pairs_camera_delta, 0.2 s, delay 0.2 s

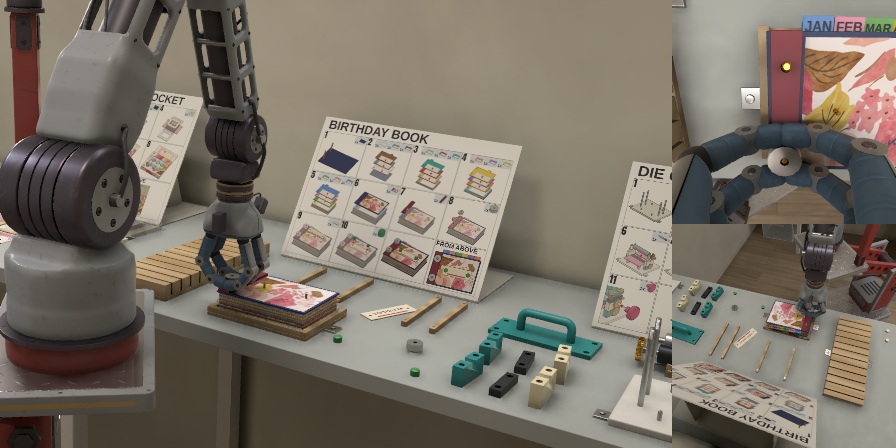R -171 102 1502, -6 96 28, 89 18 -42, 0, tips 18 -5 130, 18 3 130, -18 6 132, -18 -4 131. Base. Camera 557, 6 -96 -27

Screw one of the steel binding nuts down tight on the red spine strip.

position x=+0 y=+0 z=+0 rotation rx=-3.3 ry=+53.7 rz=+15.5 thumb thumb_x=+0 thumb_y=+19 thumb_z=-16 index index_x=+0 index_y=-28 index_z=-25 middle middle_x=+0 middle_y=-31 middle_z=-27 ring ring_x=+0 ring_y=+29 ring_z=-26
